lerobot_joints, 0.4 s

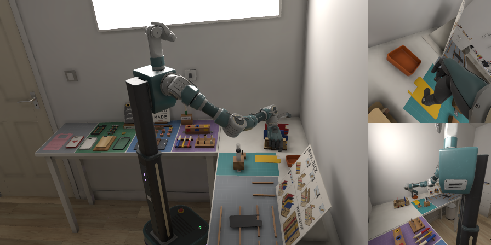R joints 35 44 -38 69 23 -112 128, 475 -467 67, -7 -5 -100, -55 -83 8, 30, tips 15 16 107, 16 79 108, 7 43 74, -10 40 66, -22 39 59. Torso joints 805. Base. Camera -796 -1478 1115, 49 74 -46, 80 -59 -11
{"j1.pos": 34.6, "j2.pos": 44.2, "j3.pos": -37.9, "j4.pos": 69.0, "j5.pos": 23.1, "j6.pos": -112.0, "j7.pos": 128.2, "grip.pos": 31, "thumb_x.pos": 15.4, "thumb_y.pos": 15.9, "thumb_z.pos": 107.3, "index_x.pos": 15.9, "index_y.pos": 78.7, "index_z.pos": 108.0, "middle_x.pos": 6.6, "middle_y.pos": 43.1, "middle_z.pos": 74.1, "ring_x.pos": -10.2, "ring_y.pos": 40.5, "ring_z.pos": 66.1, "little_x.pos": -21.8, "little_y.pos": 38.9, "little_z.pos": 59.3, "t1.pos": 804.9, "forward.pos": 0.0, "left.pos": 0.0, "turn_left.pos": 0.0}

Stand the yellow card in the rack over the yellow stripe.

{"j1.pos": 32.9, "j2.pos": 40.8, "j3.pos": -32.4, "j4.pos": 58.3, "j5.pos": 24.2, "j6.pos": -105.6, "j7.pos": 135.7, "grip.pos": 32, "thumb_x.pos": 15.9, "thumb_y.pos": 15.0, "thumb_z.pos": 107.7, "index_x.pos": 15.9, "index_y.pos": 78.8, "index_z.pos": 108.0, "middle_x.pos": 6.6, "middle_y.pos": 43.1, "middle_z.pos": 74.2, "ring_x.pos": -10.3, "ring_y.pos": 40.8, "ring_z.pos": 65.5, "little_x.pos": -21.5, "little_y.pos": 38.8, "little_z.pos": 59.3, "t1.pos": 804.9, "forward.pos": 0.0, "left.pos": 0.0, "turn_left.pos": 0.0}
